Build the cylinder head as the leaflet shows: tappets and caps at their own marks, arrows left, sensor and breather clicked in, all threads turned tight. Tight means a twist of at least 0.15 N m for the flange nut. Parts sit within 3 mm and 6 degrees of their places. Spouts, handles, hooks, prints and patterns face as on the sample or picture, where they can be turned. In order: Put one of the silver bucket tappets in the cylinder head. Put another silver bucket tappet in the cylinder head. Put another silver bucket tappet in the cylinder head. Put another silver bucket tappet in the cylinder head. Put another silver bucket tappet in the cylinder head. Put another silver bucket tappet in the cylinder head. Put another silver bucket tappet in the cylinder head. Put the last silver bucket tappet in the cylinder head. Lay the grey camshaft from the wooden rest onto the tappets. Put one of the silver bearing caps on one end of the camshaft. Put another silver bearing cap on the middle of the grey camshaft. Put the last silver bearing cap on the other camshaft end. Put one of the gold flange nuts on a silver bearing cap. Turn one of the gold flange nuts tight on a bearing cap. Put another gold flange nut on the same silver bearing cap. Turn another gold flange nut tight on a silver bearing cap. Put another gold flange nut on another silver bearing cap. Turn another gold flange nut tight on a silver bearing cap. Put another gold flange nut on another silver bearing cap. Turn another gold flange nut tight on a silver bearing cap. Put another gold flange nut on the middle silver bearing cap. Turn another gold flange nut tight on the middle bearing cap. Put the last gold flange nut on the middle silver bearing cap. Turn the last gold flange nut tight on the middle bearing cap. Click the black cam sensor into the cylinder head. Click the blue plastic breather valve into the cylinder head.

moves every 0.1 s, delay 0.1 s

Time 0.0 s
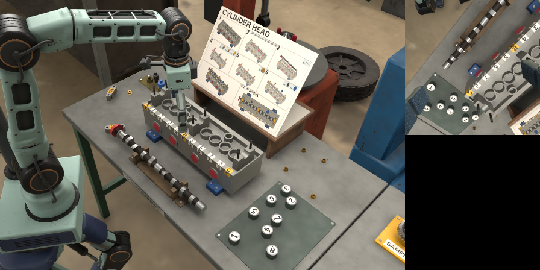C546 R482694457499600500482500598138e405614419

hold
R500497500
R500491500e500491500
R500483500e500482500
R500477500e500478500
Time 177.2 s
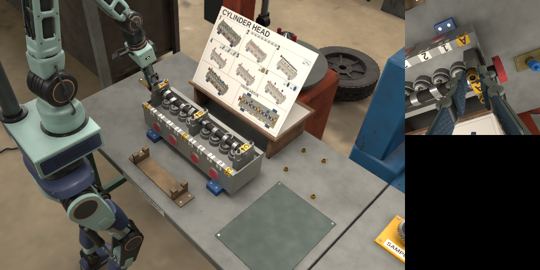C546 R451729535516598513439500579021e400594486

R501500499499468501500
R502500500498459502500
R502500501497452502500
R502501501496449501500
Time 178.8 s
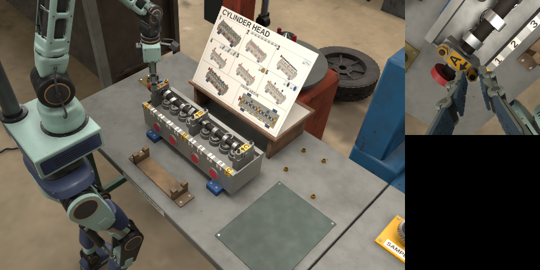C546 R452729536497600499526500403021e413597490

R500500500500477498500
R500500500501487499479
R500500500
hold
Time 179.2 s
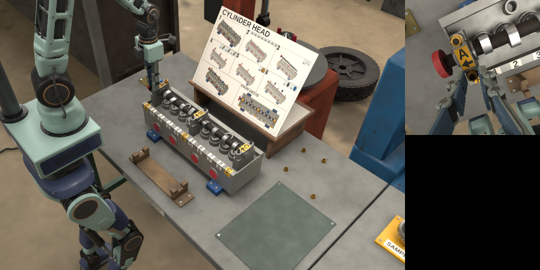C546 R452729535500600499559500419019e413597489

hold
hold
hold
hold
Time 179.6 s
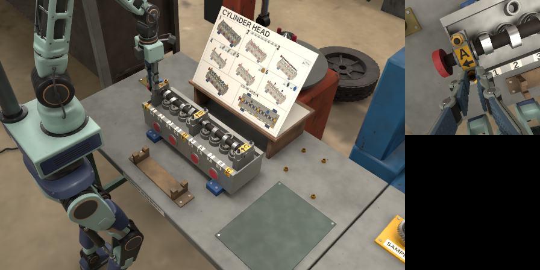C546 R452729536500600500560500420013e413597489

hold
R500500500500519500500
R500500500500538500500
R500500500500548500500
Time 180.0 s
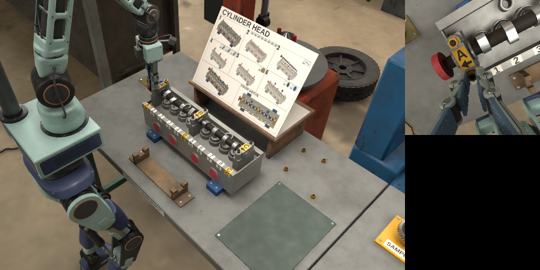C546 R452729536500600500551500414013e412597489

R500500500500551500500
R501500500500553500500
R501500500500554500500
R500500500500554500500
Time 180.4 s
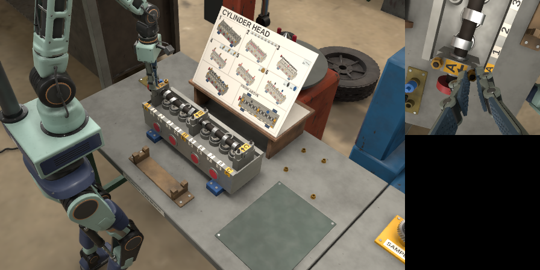C546 R452729536500600500469500405013e411597490

R500500500500553500500
R500500500500553500500
R500500500500554500500
R500500499500553500500
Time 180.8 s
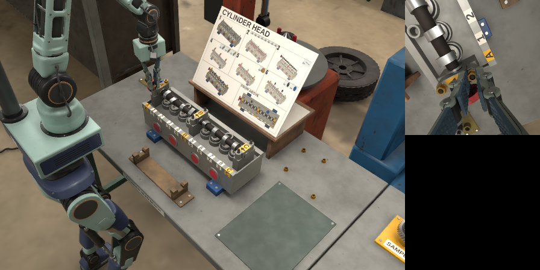C546 R452729536500600500410500456013e410597492

R500500499500553500500
R500500499500553500500
R500500499500554500500
R500500499500553500500
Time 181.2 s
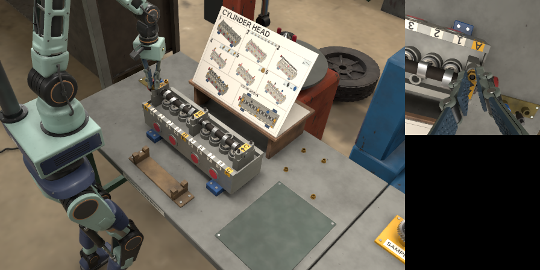C546 R452729536500600500406500533013e409597493

R500500499500553500500
R500500499500553500500
R500500500500554499500
R500500500500553499500
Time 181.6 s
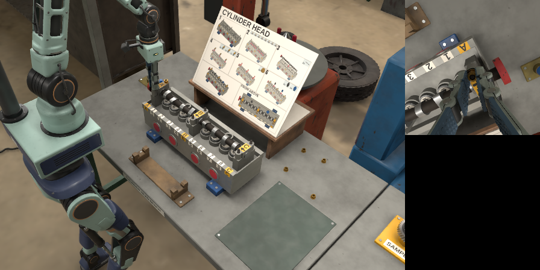C546 R452729536499600500458500591013e407597495

R500500500500554500500
R500500500500554500500
R500500500500553499500
R500500500500553500500
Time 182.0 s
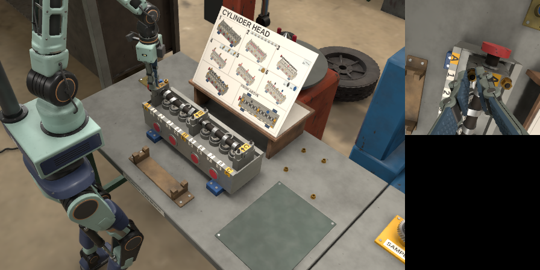C546 R452729536500600500536501593013e406597496

R500500500500553500500
R500500500500553499500
R500500500500553499500
R500500500500554500500
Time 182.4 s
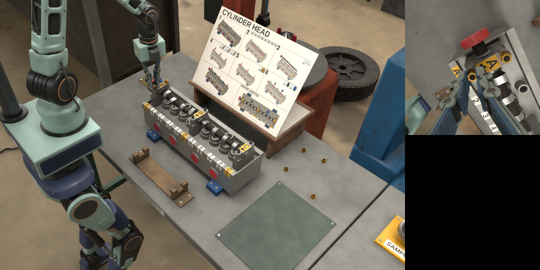C546 R452729536499600500587501549013e404597498

R500500500500553499500
R500500500500554499500
R500500500500551500500
R500500500500538500500
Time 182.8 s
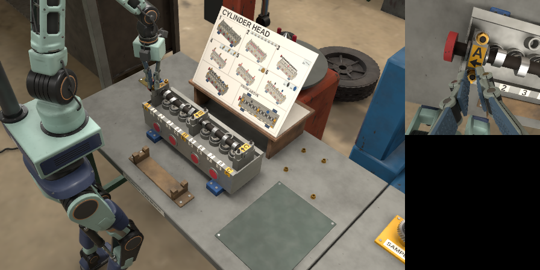C546 R452729536499600500593500463013e403597500

R500500500500523499510
R500500500500510499508
R500500500500503500500
hold
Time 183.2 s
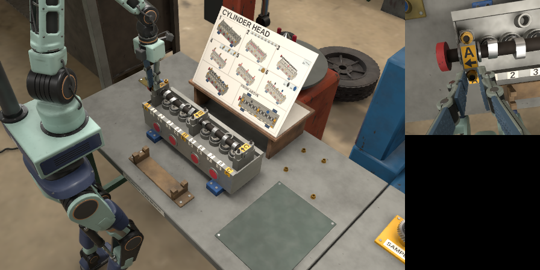C546 R452729536500600500577500437021e401597501

R500500500500497500500
R500500500500480500500
R500500500500462500500
R501500500500451500500
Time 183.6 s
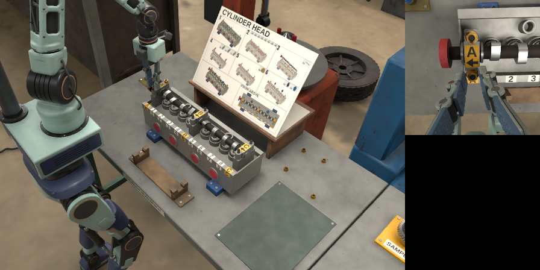C546 R452729536500600500588500453021e402597500

R500500500500446500500
R500500500500445500500
R500500500499444501500
R500500500499445501500
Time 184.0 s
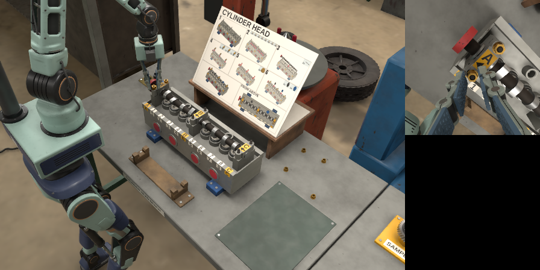C546 R452729536500600500595500531021e404597498

R500500500500445500500
R500500500501445500500
R500500500500445501500
R500500500500444500500
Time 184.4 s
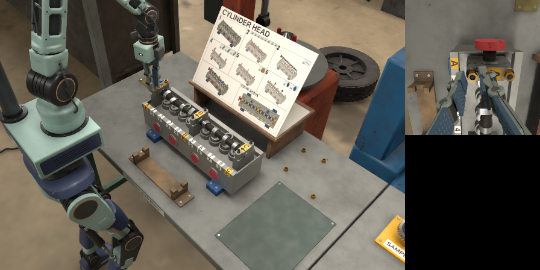C546 R452729536500600500551500586021e406597496

R500500500500444500500
R500500499500444500500
R501500500499445500500
R500500500500445500500
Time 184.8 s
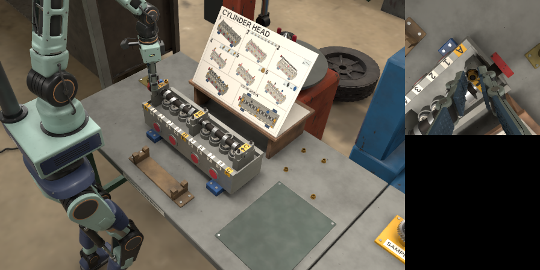C546 R452729536500600500471500596021e407597495

R500500500500445501500
R500500500500444500500
R500500500500444500500
R500500500500445500500
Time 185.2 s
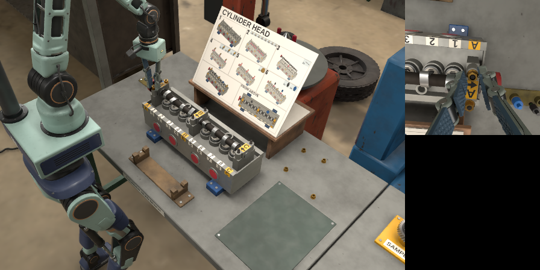C546 R452729536500600500406500534021e409597493

R500500500500445500500
R500500500500444500500
R500500500500445500500
R500500500500444500500
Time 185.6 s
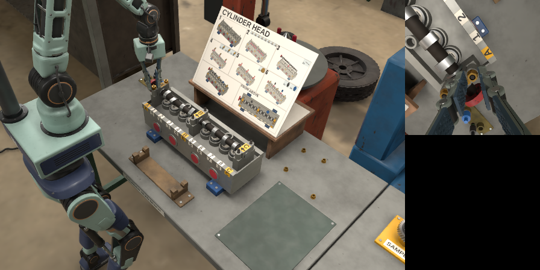C546 R452729536500600500407500463021e410597492

R500500500500445500500
R500500500500444500500
R500500500500444500500
R500500500500444500500
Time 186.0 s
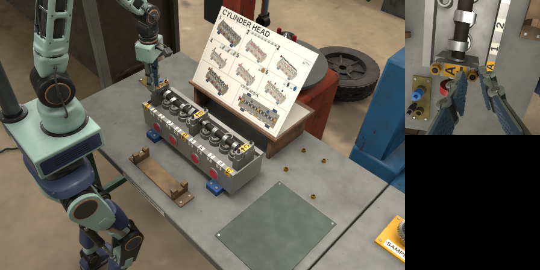C546 R452729536500600500465500406021e412597490

R500500500500445500500
R500500500500444500500
R500500500500447500500
R500500500500461500500e509501491
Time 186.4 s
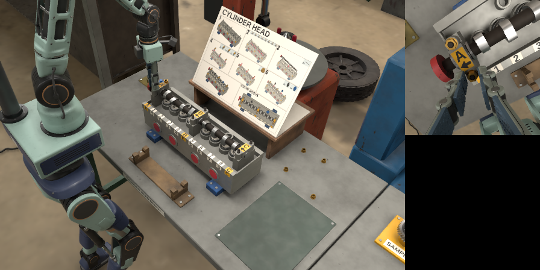C546 R452729536500600499554500416021e414597489

R500500500500477500500e515503485
R500500500501489500500
hold
hold
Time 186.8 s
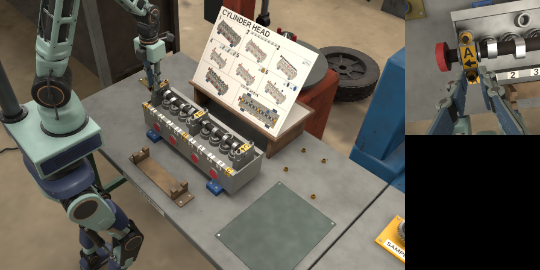C546 R453729535500600499577500436021e418598484

R500500500500500500479
hold
hold
hold
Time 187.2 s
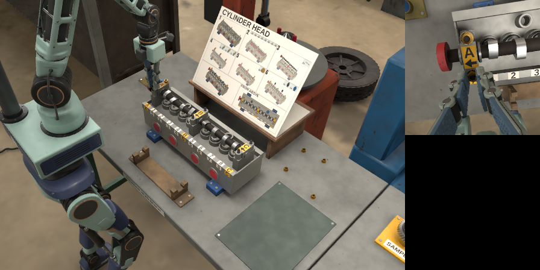C546 R452729536500600500578500437014e418598484

hold
hold
hold
hold
R500500500500520500500
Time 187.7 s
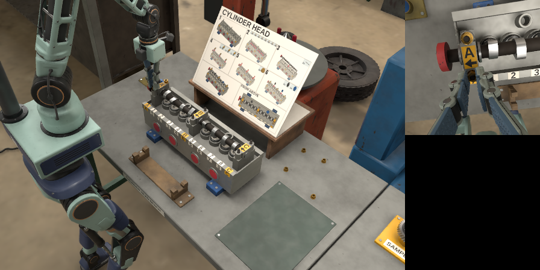C546 R452729536500600500578500437013e418598484

R500500500500540501500
R500500500500550501500
R500500500500554500500
R500500500499555500500
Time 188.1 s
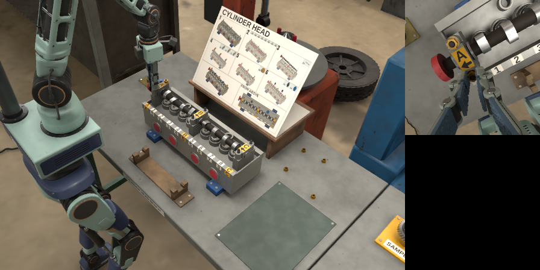C546 R452729536500600500539500408013e416597486

R500500500499555500500
R500500500500555500500
R500500500500556500500
R500500500500556500500
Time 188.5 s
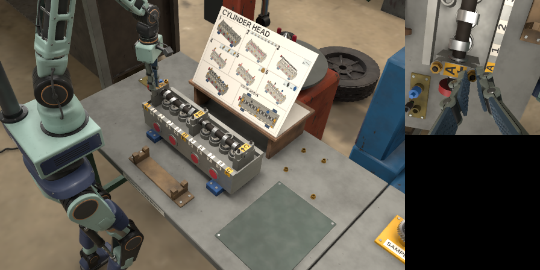C546 R452729535500600500460500409013e414597488

R500500500500556500500
R500500500500556500500
R500500500500555500500
R500500500500555500500
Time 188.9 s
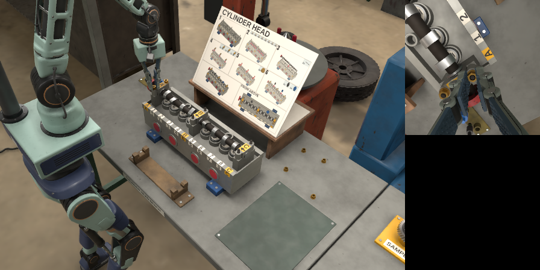C546 R452729536500600500409500459013e412597490

R500500500500555500500
R500500500500556500500
R500500500500556500500
R500500500500556500500
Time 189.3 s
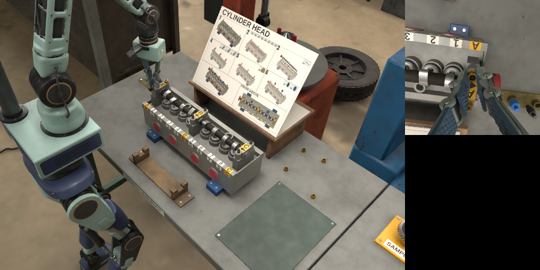C546 R452729536500600500412500548013e411597491

R500500500500556500500
R500500500500555500500
R500500500500556500500
R500500500500556500500
